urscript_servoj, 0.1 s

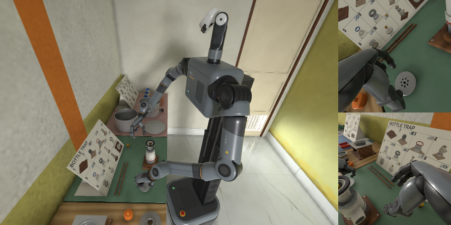R joints 1 65 -50 94 -48 13 138, 426 -198 181, -11 56 -82, 98 18 -1, 56, tips 17 10 123, 27 83 124, 6 83 125, -13 40 67. L joints 7 33 -59 83 0 -28 40, 448 108 46, 0 0 -100, -87 50 0, 34, tips 17 -11 112, 27 -81 114, 6 -44 75, -13 -40 67. Torso joints 878. Base. Camera 501 663 930, -28 -79 -54, -95 30 4
servoj([0.0253, 1.1412, -0.8749, 1.6474, -0.8337, 0.2248, 2.4147]) # right
rq_move(106) # right
set_thumb([0.017, 0.010, 0.123]) # right
set_index([0.027, 0.083, 0.124]) # right
set_middle([0.006, 0.083, 0.125]) # right
set_ring([-0.013, 0.040, 0.067]) # right
servoj([0.1272, 0.5767, -1.0230, 1.4519, 0.0057, -0.4813, 0.6964]) # left
rq_move(164) # left
set_thumb([0.017, -0.011, 0.112]) # left
set_index([0.027, -0.081, 0.114]) # left
set_middle([0.006, -0.044, 0.075]) # left
set_ring([-0.013, -0.040, 0.067]) # left
set_torso([0.878])
set_base([0.000, 0.000, 0.0000])

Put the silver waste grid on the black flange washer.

servoj([0.0335, 1.1431, -0.8825, 1.6487, -0.8354, 0.2214, 2.4218]) # right
set_index([0.027, 0.082, 0.124]) # right
servoj([0.1281, 0.5766, -1.0235, 1.4519, 0.0070, -0.4816, 0.6961]) # left
rq_move(163) # left
set_thumb([0.017, -0.011, 0.113]) # left
set_middle([0.006, -0.044, 0.074]) # left
set_ring([-0.013, -0.040, 0.066]) # left
set_base([0.000, 0.000, 0.0002])
